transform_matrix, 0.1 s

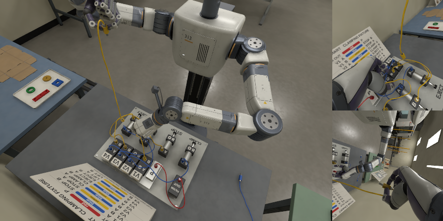R 488 -165 615, 63 52 -58, -64 77 0, 3, tips 18 33 107, 19 57 108, 7 45 62, -10 44 56, -22 42 51. L 534 -52 216, -18 -29 -94, -86 50 0, 21, tips 15 -22 124, 15 -72 125, 6 -44 74, -10 -41 66, -22 -39 59. Base. Camera 814 210 897, -51 -26 -82, -50 87 3
right matrix: -0.440 -0.641 0.629 0.488 -0.371 0.768 0.523 -0.165 -0.818 -0.003 -0.575 0.615; gripper: 0.003; thumb: 0.018 0.033 0.107; index: 0.019 0.057 0.108; middle: 0.007 0.045 0.062; ring: -0.010 0.044 0.056; little: -0.022 0.042 0.051
left matrix: -0.471 -0.864 -0.175 0.534 -0.813 0.503 -0.295 -0.052 0.343 0.004 -0.939 0.216; gripper: 0.021; thumb: 0.015 -0.022 0.124; index: 0.015 -0.072 0.125; middle: 0.006 -0.044 0.074; ring: -0.010 -0.041 0.066; little: -0.022 -0.039 0.059
base: 0.000 0.000 0.000

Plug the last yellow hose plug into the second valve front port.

right gripper: 0.000; thumb: 0.018 0.044 0.101; index: 0.022 0.045 0.099; little: -0.022 0.042 0.050
left gripper: 0.020; little: -0.021 -0.039 0.059
